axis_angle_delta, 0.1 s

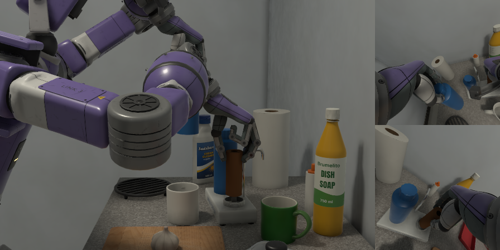R 523 -88 144, 1 0 -100, 100 -6 0, 27, tips 15 25 124, 24 67 125, 6 67 126, -10 43 56. L 435 69 311, -1 0 -100, -91 -42 1, 24, tips 16 -26 124, 24 -66 126, 6 -65 125, -10 -43 55. Base. Camera 365 -1027 371, 6 98 -17, 100 -6 -1

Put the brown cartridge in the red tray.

right position: 0.0 0.0 0.1; gripper: 1.1; thumb: 0.2 2.3 -0.7; index: -0.1 -1.1 -0.3; middle: 0.0 -1.3 -0.5; ring: 0.0 0.0 0.0
left position: 0.0 0.0 0.1; gripper: 0.9; thumb: 0.3 -2.2 -0.7; index: -0.3 1.5 -0.5; middle: 0.0 0.8 -0.3; ring: 0.0 0.1 0.1
